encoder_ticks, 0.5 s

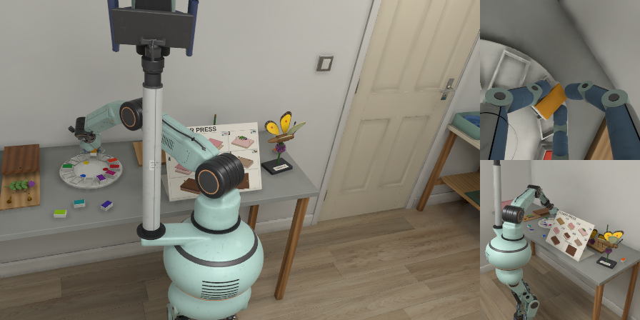R joints -45 69 54 121 -36 -32, 620 472 59, 65 -1 -76, 37 -87 32, 24, tips 0 -21 147, 13 8 144, -20 12 147. Torso joints 309. Base. Camera -1079 207 1113, 82 -20 -54, -16 -98 12
1539,2838,2662,3429,1633,1689,24,0,-21,147,13,8,144,-20,12,147,309,0,0,2048

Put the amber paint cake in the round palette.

1543,2862,2628,3473,1628,1631,9,0,-16,145,14,8,145,-14,5,144,309,0,0,2048
